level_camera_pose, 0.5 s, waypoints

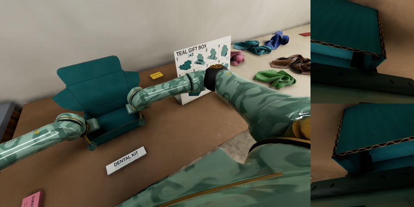R -99 505 348, -18 91 37, -89 0 -45, 10. L -313 505 229, -19 91 37, -88 1 -47, 10. Base. Head -25 52. Camera 527, 0 79 62, 100 0 0
R475626337482591537411500455010 L422626307481591537412501453010 B500500500 E500500

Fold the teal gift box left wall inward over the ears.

R475626338480589540411501454021 L421625308481590539412501453028 E501500
